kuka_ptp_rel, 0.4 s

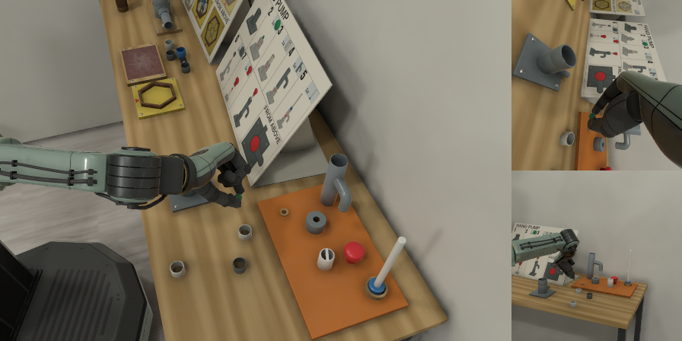R joints 10 4 93 43 -69 -105, 611 42 84, 54 -5 -84, 18 98 6, 1, tips 19 42 149, 22 72 150, 8 52 83, -13 49 74. Torso joints 745. Base. Camera 668 -426 745, -2 63 -78, 100 4 0

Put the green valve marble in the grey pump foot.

PTP_REL {A1 -1.83, A2 -9.55, A3 11.88, A4 1.41, A5 -4.81, A6 -1.60}
GRIP(0.3)
